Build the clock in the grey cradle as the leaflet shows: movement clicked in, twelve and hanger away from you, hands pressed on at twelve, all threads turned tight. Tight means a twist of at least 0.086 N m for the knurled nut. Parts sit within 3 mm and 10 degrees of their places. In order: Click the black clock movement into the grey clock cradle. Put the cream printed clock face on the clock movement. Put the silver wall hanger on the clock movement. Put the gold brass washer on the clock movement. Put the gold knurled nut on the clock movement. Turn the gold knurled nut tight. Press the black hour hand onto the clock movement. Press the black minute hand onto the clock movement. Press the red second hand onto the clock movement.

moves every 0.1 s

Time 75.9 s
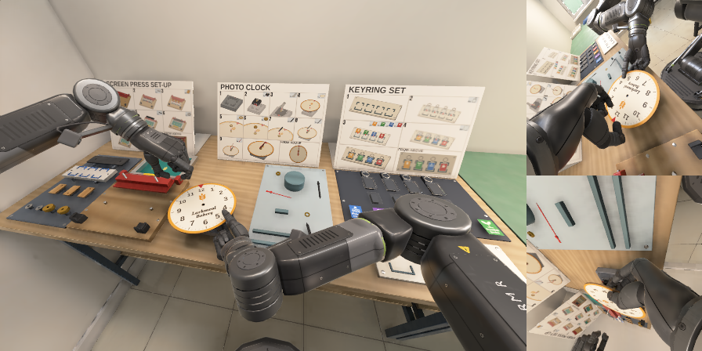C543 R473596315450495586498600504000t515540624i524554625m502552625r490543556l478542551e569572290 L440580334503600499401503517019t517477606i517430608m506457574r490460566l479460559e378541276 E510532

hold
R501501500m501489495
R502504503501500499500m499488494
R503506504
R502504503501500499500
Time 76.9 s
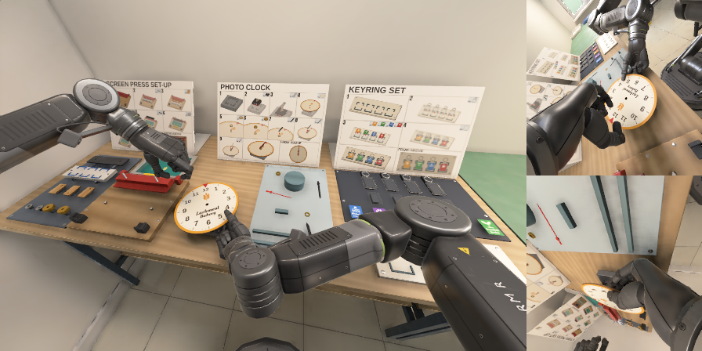C543 R474598317449495586499600506000t515541624i524554625m506554626r490543556l478542551e569573290 L440580334503600499401503517019t517477606i517430608m506457574r490460566l479460559e378541276 E510532

R500499497499500501500
R499499496498500502500
R499500496
R499502498
R500504499
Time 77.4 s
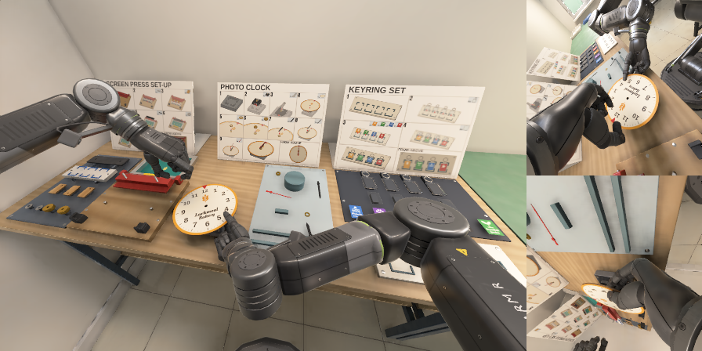C543 R473599316449495586498600504000t515541624i524554625m506554626r490543556l478542551e569574290 L440580334503600499401503516019t517477606i517430608m506457574r490460566l479460559e378541276 E510532

R500505499
R501503499
hold
R501499499
hold
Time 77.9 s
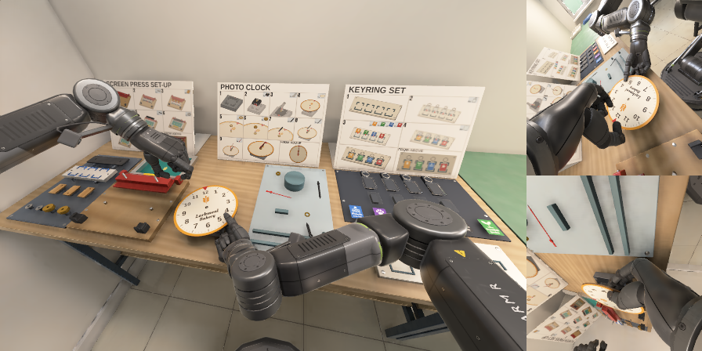C543 R473600316449495586498600504000t515541624i524554625m506554626r490543556l478542551e569575290 L440580334503600499401503517019t517477606i517430608m506457574r490460566l479460559e378541276 E510532

hold
R500500498
R500501497e497499501
R499501495e495499501
R497499493t502521491i497491496
R495499491
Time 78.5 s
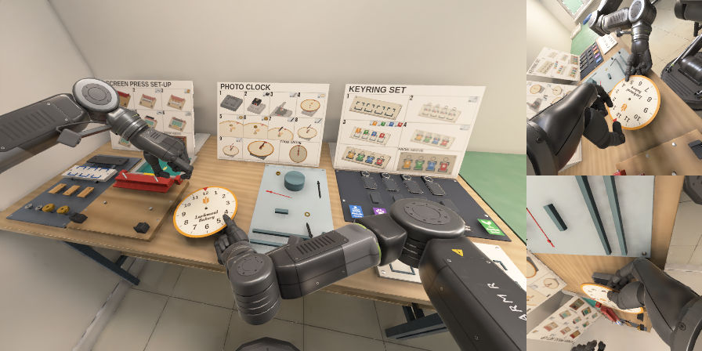C543 R473601315449495586498600504000t515541624i524553625m506554626r490543556l478542551e568575290 L440580334503600499401503517019t517477606i517430608m506457574r490460566l479460559e378541276 E510532

R494499490
R493499489
R493498490
R493499491
R493499493
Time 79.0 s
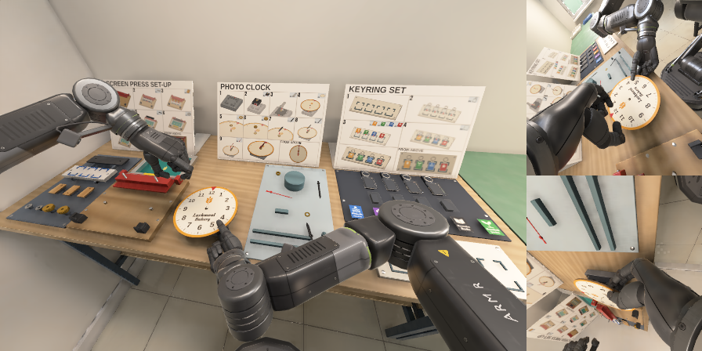C543 R469601311450495586498600504000t515541624i523553625m506553626r490543556l478542551e563577290 L440580334503600499401503517019t517477606i517430608m506457574r490460566l479460559e378541276 E510532

R494499494
R496498495e494508498
hold
R501499499
R502499500
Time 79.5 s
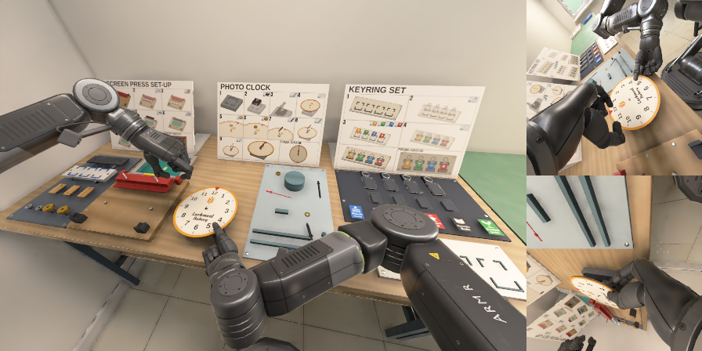C543 R467601309450495586498600504000t515541624i523553625m506553626r490543556l478542551e561579290 L440580334503600499401503516019t517477606i517430608m506457574r490460566l479460559e378541276 E510532

hold
hold
R502498500m499488493
R503498501
hold
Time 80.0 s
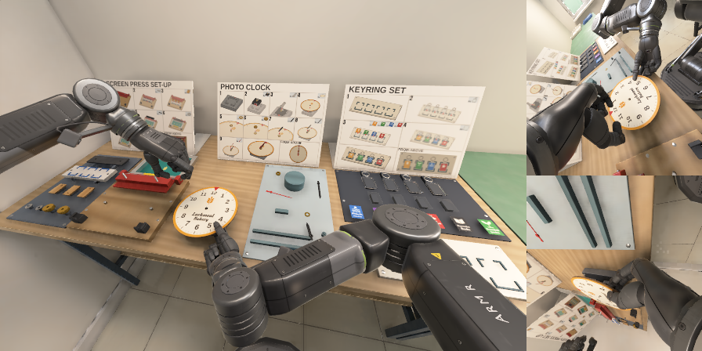C543 R468601310450495586498600504000t515541624i523553625m506553626r490543556l478542551e562579290 L440580334503600499401503517019t517477606i517430608m506457574r490460566l479460559e378541276 E510532

hold
hold
R500499499500502500500e495505499
R500499499499505500500e490510498
R500499499499505500500
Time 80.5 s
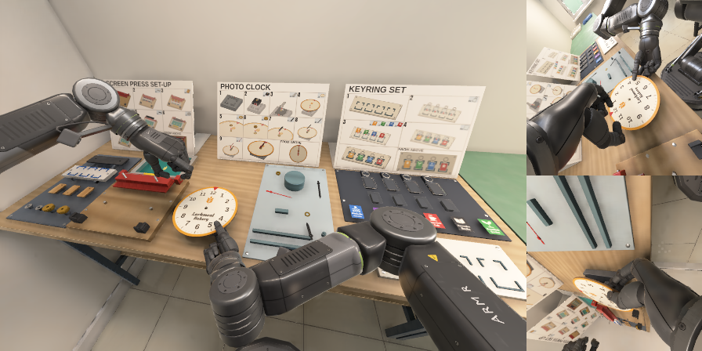C543 R468601310453496588498600503000t515541624i523553625m506553625r490543556l478542551e560580289 L440580334503600499401503516019t517477606i517430608m506457574r490460566l479460559e378541276 E510532

hold
hold
hold
hold
R500498499500503500500
R500498499500505500500
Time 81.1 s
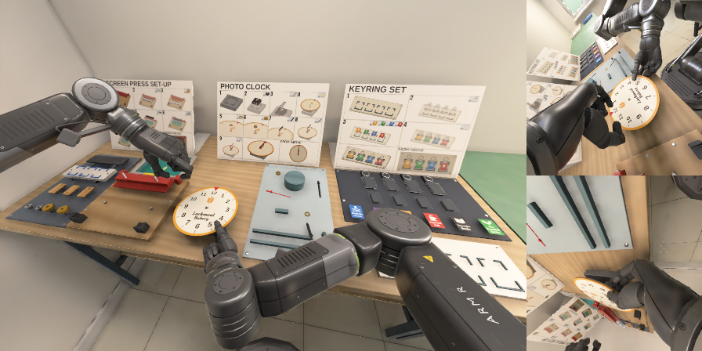C543 R468600310456497590498600503000t515541624i523553625m506553625r490543556l478542551e559581289 L440579334503600499401503517019t517477606i517430608m506457574r490460566l479460559e378541276 E510532

R500498498500505500500
hold
hold
hold
R501499499501499499500
R501500500502498497500
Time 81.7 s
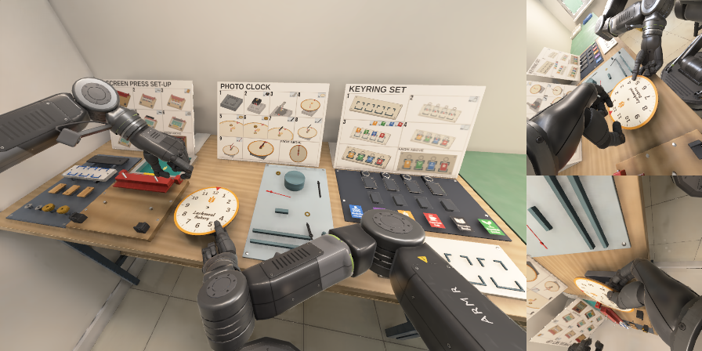C543 R468600310459497591499600503000t515541624i523554625m506553625r490543556l478542551e556582289 L440579334503600499401503516019t517477606i517430608m506457574r490460566l479460559e378541276 E510532

hold
R501500499t501521491
R500500499
R500501499500500499500
R500501499498500499500
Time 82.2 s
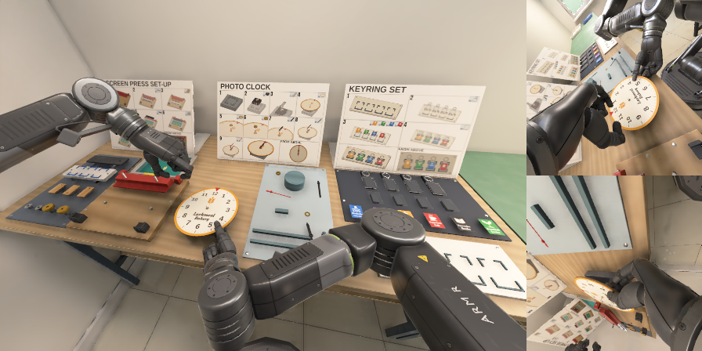C543 R468601310457497590502600504000t515541624i523554625m506553625r490543556l478542551e556581289 L440579334503600499401503517019t517477606i517430608m506457574r490460566l479460559e378541276 E510532

R501500499498500499500
R501499499498500499500
R501500499498500499500
hold
hold
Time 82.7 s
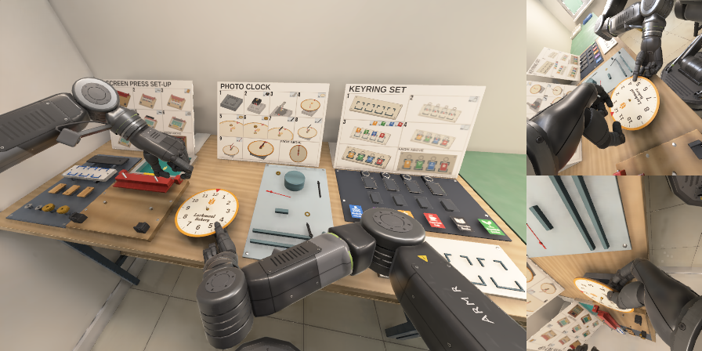C543 R468602310457501590504600501000t515541624i523554625m506553625r490543556l478542551e556581289 L440579334503600499401503517019t517477606i517430608m506457574r490460566l479460559e378541276 E510532

hold
R501498499493500497500t500511496i500496498m500494497
R500498499487500494500t501500500i500499500m500499500
R500497499484500492500t500499500i500501500m500501500e492485504
R500498498485500493500t500498500i499502500m500501500e493477506
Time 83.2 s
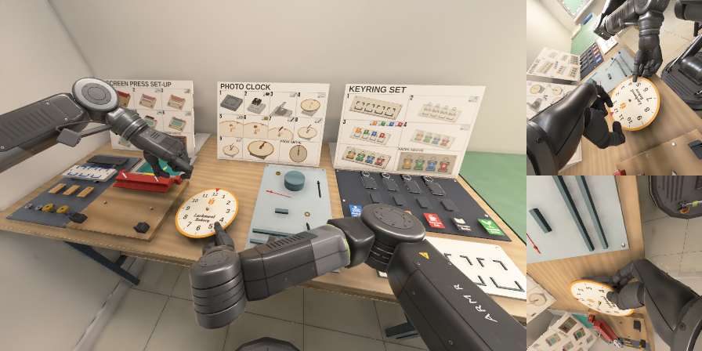C543 R468603310458519589511598485001t515539624i523555625m506554626r490543556l478542551e555579290 L440580334503600499401503517019t517477606i517430608m506457574r490460566l479460559e378541276 E510532

R501498498486500494500t500498500i499502500m500502500e494472507
R501498497488500494500t500498500i500503500m500502500e496474506
R503498494491500495500t500497500m499503499
R505497491494500497500t500498500
R507497486e501490502
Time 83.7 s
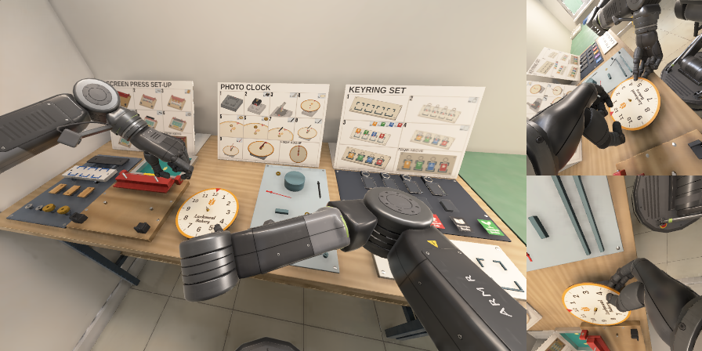C543 R469603308460536584519593469007t515535624i523558625m505558625r490543556l478542551e553570292 L440580334503600499401503517019t517477606i517430608m506457574r490460566l479460559e378541276 E510532

R508496485e502482503
R508493485e500483502
R507492487m501501500r500499501l500499501e501490501
R505493491499500500500r500500503
Rt500499500i500501500r500499504l501498505
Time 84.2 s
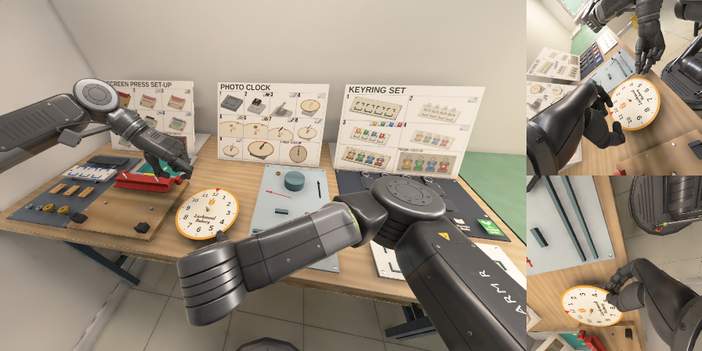C543 R472600302460537584519593468008t515535624i523558625m506559625r490543558l478541552e554564293 L440580334503600499401503517019t517477606i517430608m506457574r490460566l479460559e378541276 E510532

Rr500499503l501499503
Rr500498506l501499506
hold
R506494500500497500500r500499505l500499504 Lt500497500i500502500
R518485502499490500500r500500502l500500502 Li500503499m500500499r500500499
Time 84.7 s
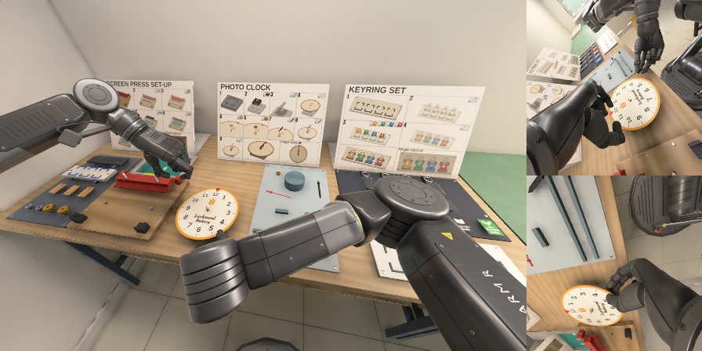C543 R472600302459537583519593468009t515534624i523559625m506559625r490540565l479539559e555563293 L440580334503600499401503516018t517476606i517430608m506457574r490460566l479460559e378541276 E510532

R531476505497483500500 Lt500499500i500502500m499500500r500500501
R541469508496477500500 Lt500499500i500502500m500500499r500501500
R548468513497477500500 L509500498500498500500t500495498i501506498m500500498r500500498l500500499
R552472521498482500500 L522502497500495500500t500500501i500501500m501500500r500500499l500500501
R556477528499488500500 L538504496500492500500t500496499i501505499m500500499r500499499l500500499
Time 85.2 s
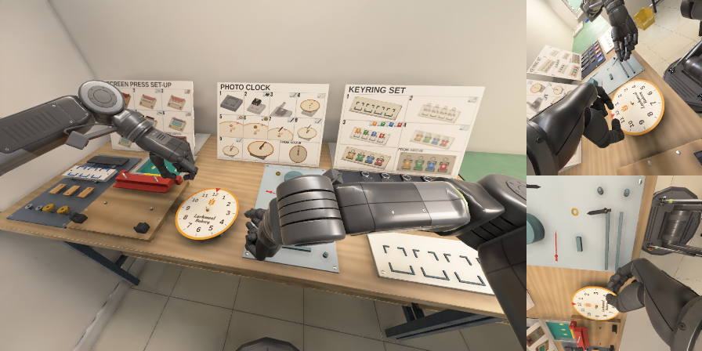C543 R493586308434541563530591472009t515535624i523559625m506559625r490541566l478539560e586558287 L445581334503600499401503512012t517472606i518435607m507457573r490460565l479461559e378541277 E510532

R558481534500492500500 L551505495500489500500t500501501i500498501m500500502r500500501l500500501e511492511
R560483537500493500500 L560506495500486500500r500500501e514489515
R560484537500493500500 L564507494501485500500i499497501e518487518
R560485535500493500500 L566508494501484500500e523484521
R561485532501493500500 L566509494501484500500e529482524
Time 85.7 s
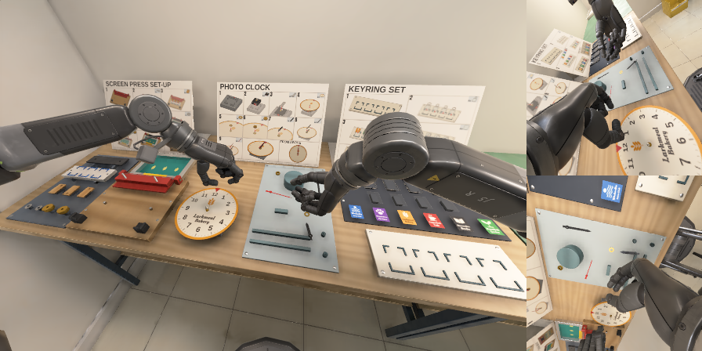C543 R521579325427541554533591475009t515535624i523559625m506559625r490541566l478539560e610558272 L474584332502600500401502489013t517472606i517433608m506457575r490460566l479461560e385536284 E510532

R565486523 L567512494501484499500e537480527
R568490507500501499500 L566516494500485499500e543477527
R569491493499505498500 L566518494500485499500
R569493484498507497500 L564520494501485500500
R568494482498507497500 L561521494501485500500
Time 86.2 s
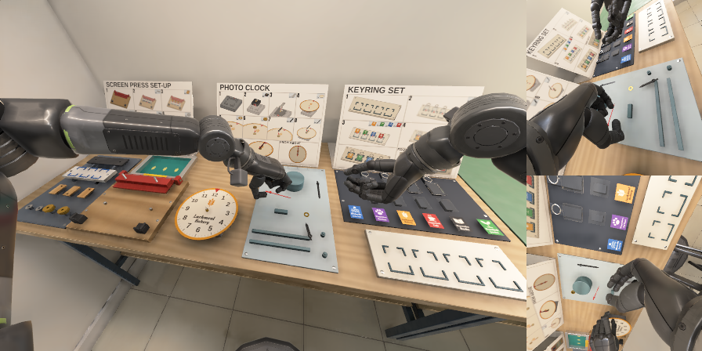C543 R554575326430543557534590473009t515535624i523559625m506559625r490541566l478539560e624557254 L505593329502600500406502465013t517473606i517433608m506457575r490460566l479461560e407525297 E510532

R569495482498507498500 L559520495501486500500e568477517
R568495482498507498500 L551519496501488499500e563484512
R567495482498507498500 L540518497501491499500e552491508
R566493482498506497500 L529517499501494499500
R564493482498506498500 L520516499501496500500
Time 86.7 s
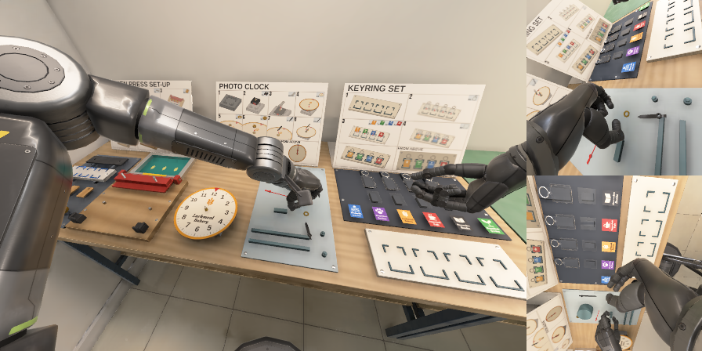C543 R587572318438547562533588466009t515535624i523559625m506559625r490541566l478539560e633556231 L526602327502600501413502451013t517473606i517433608m506457575r490460566l479461560e433518303 E510532

R559494483499506498500 L512514499
R552495485499505498500 L506508499
R540496489499504498500 L502503500
R528497492499503499500
R517498495
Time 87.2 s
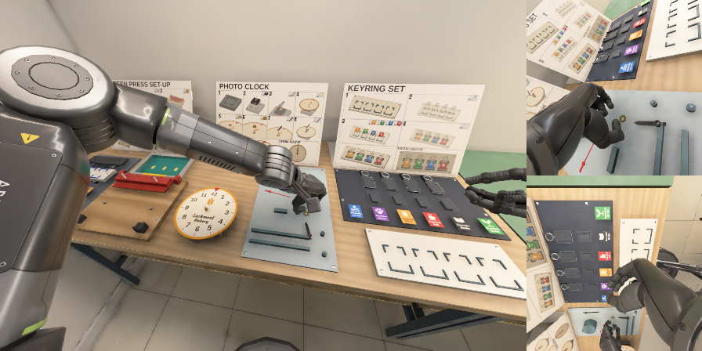C543 R609571312443549566532587463009t515535624i523559625m506559625r490541566l478539560e635555219 L529606328502600501414502450013t517473606i517433608m506457575r490460566l479461560e438520305 E510532

R508498497500501499500
R503498498
hold
hold
R499499500
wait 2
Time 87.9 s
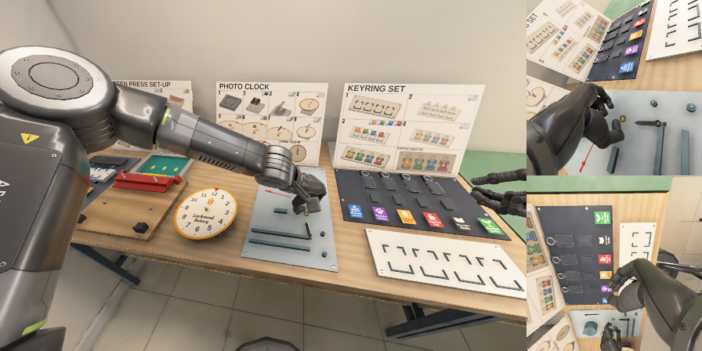C543 R611571312444550566532587462009t515535624i523559625m506559625r490541566l478539560e635555218 L529606328502600501414502450013t517473606i517433608m506457575r490460566l479461560e438520305 E510532

hold
R498498499 L498498499
R497498499
L498499499
hold
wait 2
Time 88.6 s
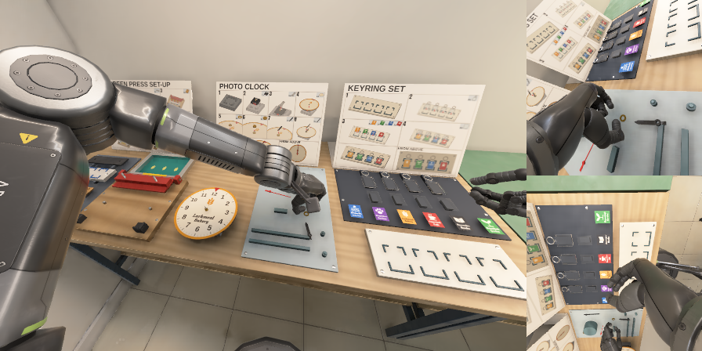C543 R610571312444550566533587462009t515535624i523559625m506559625r490541566l478539560e635555218 L529606328502600501414503450013t517473606i517433608m506457575r490460566l479461560e438520305 E510532

L498505500500500499500
L498511500
L498515500
L499514500
L499510499
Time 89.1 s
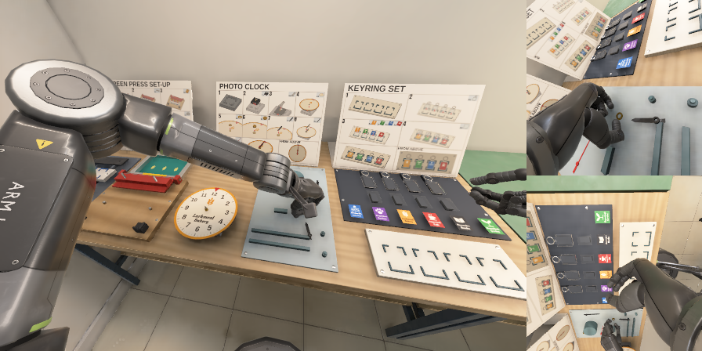C543 R610571312444550566532587462009t515535624i523559625m506559625r490541566l478539560e635555219 L528611328503600501414503450013t517473606i517433608m506457575r490460566l479461560e438524306 E510532

L499507499
L499504499
L499504500
Le503500500
hold
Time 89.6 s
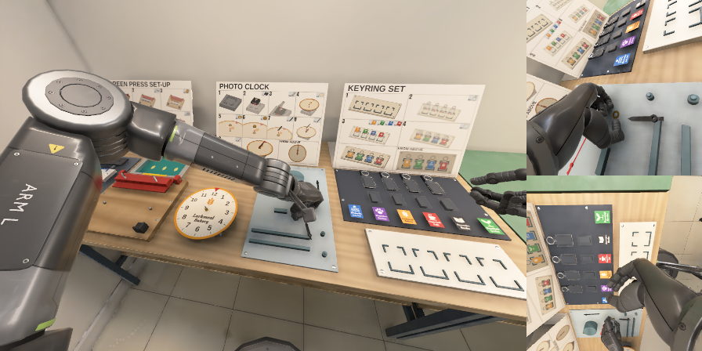C543 R610571312444550566532587462009t515535624i523559625m506559625r490541566l478539560e635555219 L528614328503600501414503450013t517473606i517433608m506457575r490460566l479461560e438526307 E510532

L499500499
Lt500500501
hold
Lt500496500i500505500
hold
Lt500496500
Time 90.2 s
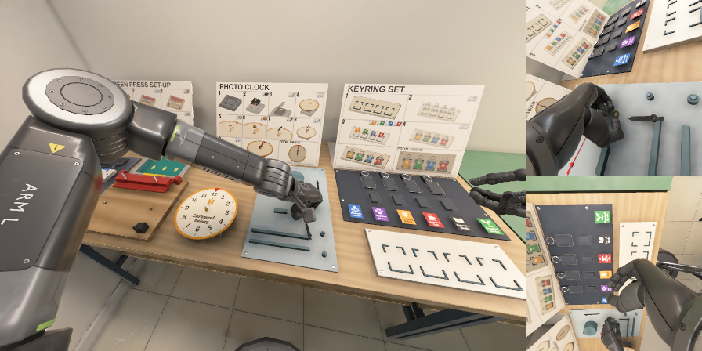C543 R610571312444550566532587462009t515535624i523559625m506559625r490541566l478539560e635555219 L528614328503600501414503450008t517470606i518437607m506457575r490460566l479461560e438526307 E510532

Li500505500
Lt500498501
Li500505500
Lt500497500i500505500
Lt500497500
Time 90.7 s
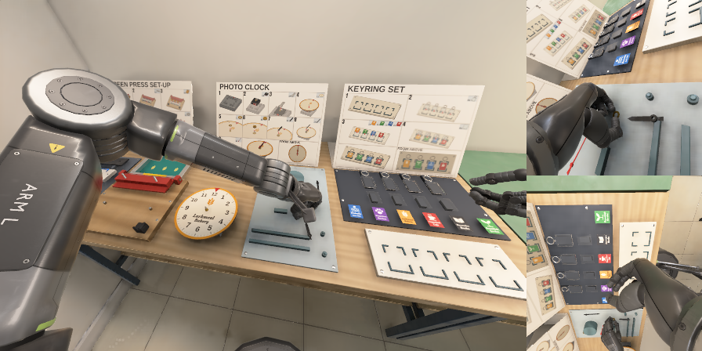C543 R610571312444550566532587462009t515535624i523559625m506559625r490541566l478539560e635555219 L528614328503600501414503450003t517467606i518442608m506457575r490460566l479461560e438526307 E510532

Lt501500500i500501500
Lt501498498i501503498m500500498r500500498l500500498
L499499500t501497498m500500497r500500497
L499496499t501496498i501504498m500500497l501500497
L499492499t500496498m500500497r500500497
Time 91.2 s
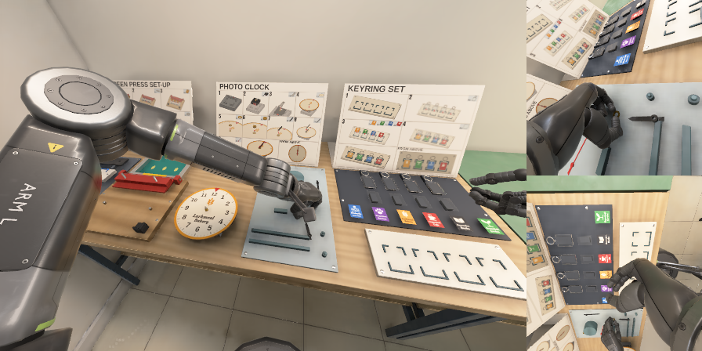C543 R610571312444550566532587462009t515535624i523559625m506559625r490541566l478539560e635555219 L528613328503600501414503450003t518467606i519442608m506457572r490460563l479460557e438525307 E510532

L499489499m500500497r500500497l501499498
L499487499m500500497l500500498
L499487499m500500497r500500497l500500498
L499487499e495498499
L499489499m500500497r500499498l500499498e494504501
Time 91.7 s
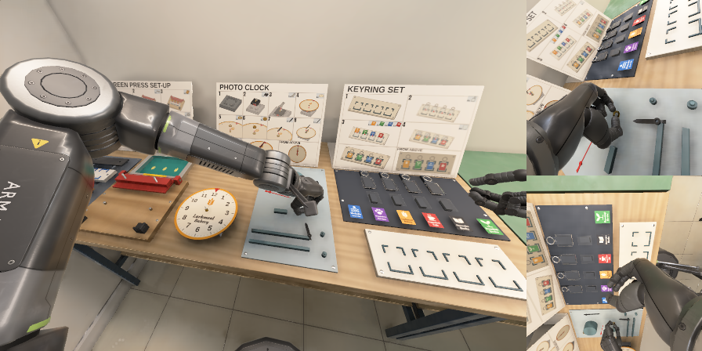C543 R610571312444550566532587462009t515535624i523559625m506559625r490541566l478539560e635555219 L528608328503600501414503450003t518467606i519442608m506457567r490460559l479460554e437523306 E510532

Re500498500 L499492499
L499496499
L500495500m500499499r499499499l500499499
L499498499
hold
hold
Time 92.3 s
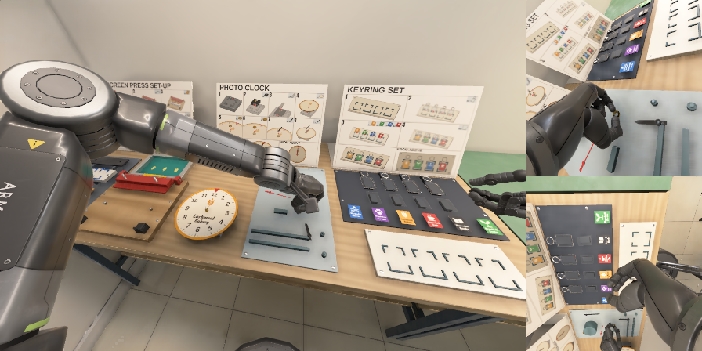C543 R610571312444550566532587462009t515535624i523559625m506559625r490541566l478539560e635554218 L528606328503600501414503450003t518467606i519442608m506456565r490458558l478458552e436523306 E510532

L487494499
L473489499500502500500
L459483499500503500500
L451481499500504500500
L445479499500504500500e445494479
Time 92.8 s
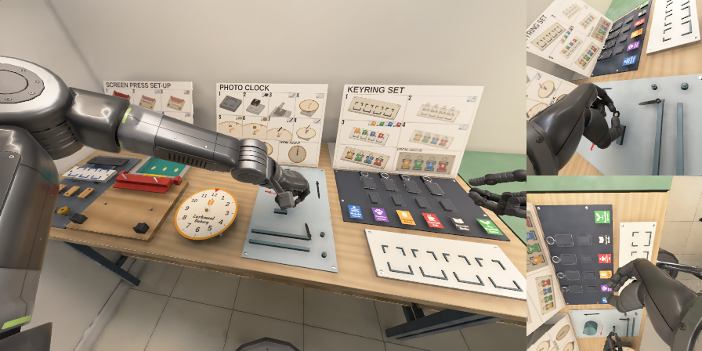C543 R610571312444550566532587462009t515535624i523559625m506559625r490541566l478539560e635554218 L515601328503600502412503452003t518467606i519442608m506456565r490458558l478458552e422521302 E510532

L442479499500504500500
L441481498500504500500
L439485498499504500500
L438492498499505501500e444523469
L438498499499505501500e451525468
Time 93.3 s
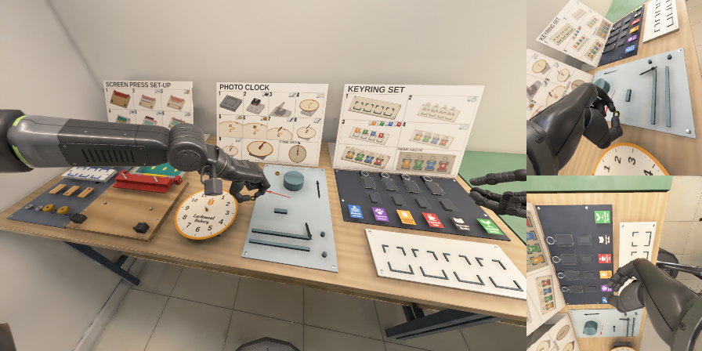C543 R610571312444550566532587462009t515535624i523559625m506559625r490541566l478539560e635554218 L487593328504600501409504458003t518467606i519442608m506456565r490458558l478458552e393526289 E510532

L439502499500505501500e456526466
L442504499500504500500e461528466
L450505499500504500500e471523471
L460507499e479520477
L471510499499502501500e486518485
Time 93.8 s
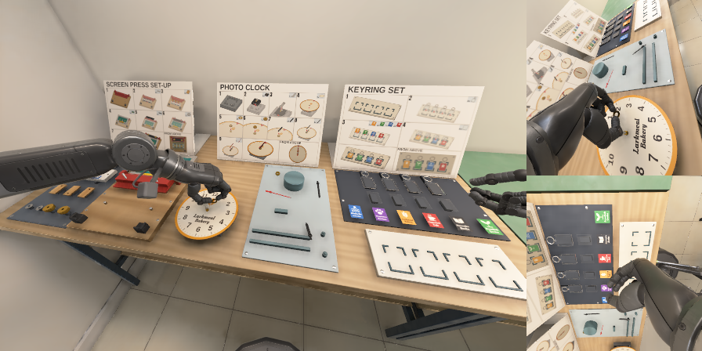C543 R611571312444550566533587462009t515535624i523559625m506559625r490541566l478539560e636554219 L462595328504600502407504464003t518467606i519442608m506456565r490458558l478458552e376538274 E510532

L479511499e490518490
L488508500
L494504500
hold
hold
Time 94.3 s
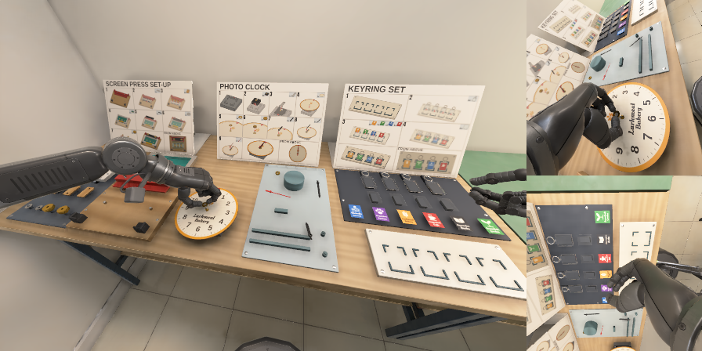C543 R611571312444550566533587462009t515535624i523559625m506559625r490541566l478539560e635554219 L456599328503600501406503465003t518467606i519442608m506456565r490458558l478458552e373543271 E510532

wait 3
L500500498
L500503498
L499505499
L499506499
L499506499t500497499i501506497r500499500
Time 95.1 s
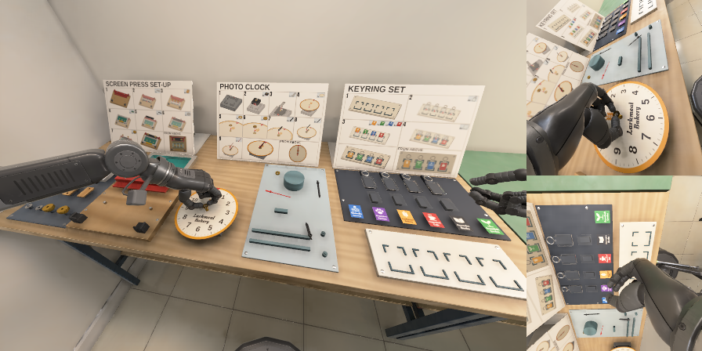C543 R611571312444550566533587462009t515535624i523559625m506559625r490541566l478539560e635554219 L456601328503600501406503465003t518467606i519442608m506456565r490458558l478458552e373543271 E510532

L500506499
L500505499
L500506499
L499506499
L499505499
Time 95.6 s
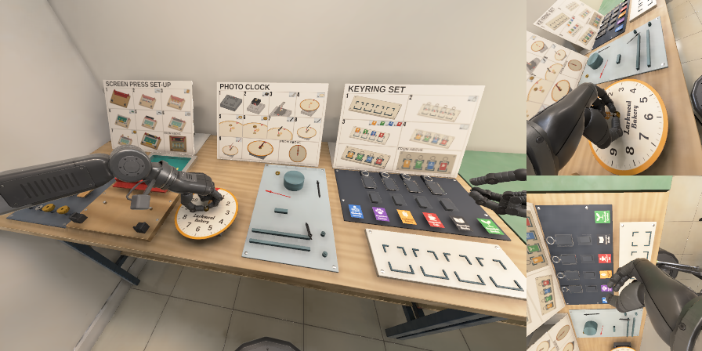C543 R611571312444550566533587462009t515535624i523559625m506559625r490541566l478539560e635554219 L456604328503600501406503465003t517467607i519443607m506456565r490458558l478458552e373544271 E510532

hold
hold
hold
Lt500497498i500503499
Lt500499499i500501499
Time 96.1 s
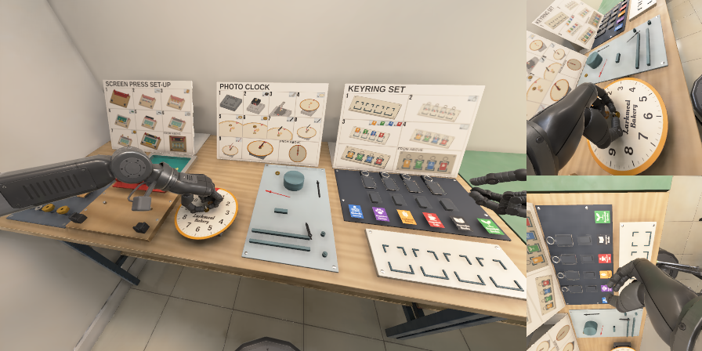C543 R611571312444550566533587462009t515535624i523559625m506559625r490541566l478539560e635554218 L456605328503600501406503465003t517467607i519443607m506456565r490458558l478458552e373544271 E510532

Lt500501500i500499500
Lt500502500i500499500
Lt500503500i500498500
Lt500503500i500497500
Lt500506501i499493500m500500501r500501501l500501501
